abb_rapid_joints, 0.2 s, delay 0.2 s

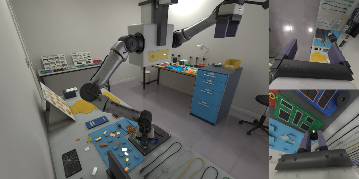R joints 6 53 -45 107 42 -72 -93, 330 -333 854, 1 0 -100, 70 71 1, 23. L joints 117 6 -92 76 116 -97 71, 508 -52 1435, 0 0 -100, 0 -100 0, 94. Torso joints 528. Base. Camera 752 -704 1449, -74 54 -40, 59 80 -2
T_ROB_R: MoveAbsJ [6.3,53.1,-45.5,106.5,41.5,-72.2,-93.4], vmax, fine, tool0;
T_ROB_R: g_MoveTo 22.9;
T_ROB_L: MoveAbsJ [117.0,6.0,-92.4,75.6,116.0,-97.0,70.7], vmax, fine, tool0;
T_ROB_L: g_MoveTo 94.0;
Set_torso [527.9];
Set_base [0.0,0.0,0.0];

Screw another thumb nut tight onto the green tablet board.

T_ROB_R: MoveAbsJ [6.7,52.7,-45.8,105.4,43.2,-72.2,-94.8], vmax, fine, tool0;
T_ROB_R: g_MoveTo 10.8;
